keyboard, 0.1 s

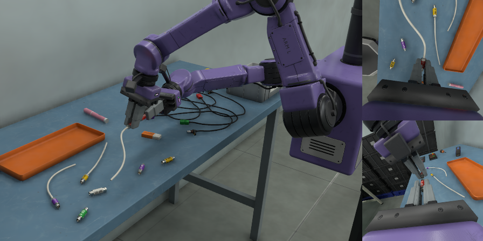R -75 535 1200, -49 16 -86, -85 11 51, 11. L -109 535 1137, -24 97 -1, -85 -20 49, 11. Camera 660, 2 42 91, 100 -5 0

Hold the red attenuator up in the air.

R> x11 L> x11
